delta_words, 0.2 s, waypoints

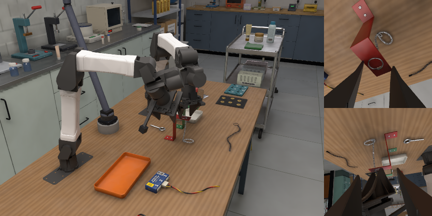R 12 501 941, 31 74 60, -89 1 45, 60. L 92 544 1062, 7 99 -15, 93 -1 36, 45. Camera 677, 0 43 90, 100 1 0

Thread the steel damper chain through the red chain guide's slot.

R right 0 tipaway 0 L left 1 up 2 away 1 tipaway 0
